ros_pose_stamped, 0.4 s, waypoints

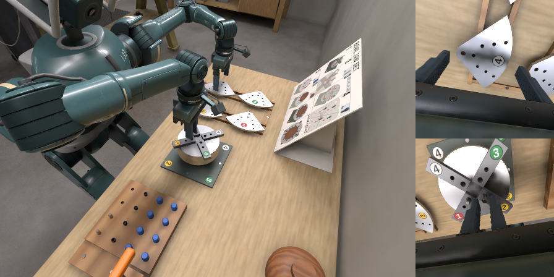R 382 -16 128, 0 0 -100, 0 -100 0, 16. L 331 365 58, 0 1 -100, 1 -100 -1, 110. Base. Camera 592 -429 617, -24 62 -75, 91 40 5
right_pose: {position: {x: 0.3825, y: -0.0160, z: 0.1277}, orientation: {x: 1.000, y: -0.001, z: 0.001, w: 0.002}}
right_gripper: {position: 0.0165}
left_pose: {position: {x: 0.3311, y: 0.3653, z: 0.0580}, orientation: {x: -1.000, y: -0.004, z: -0.001, w: 0.003}}
left_gripper: {position: 0.1100}
base: {forward: 0.0000, left: 0.0000, turn_left: 0.000}

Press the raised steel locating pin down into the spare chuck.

right_pose: {position: {x: 0.3835, y: -0.0291, z: 0.1244}, orientation: {x: 1.000, y: 0.000, z: 0.000, w: 0.000}}
left_pose: {position: {x: 0.3304, y: 0.3651, z: 0.0576}, orientation: {x: -1.000, y: 0.000, z: 0.000, w: 0.000}}
base: {forward: 0.0000, left: 0.0004, turn_left: -0.001}
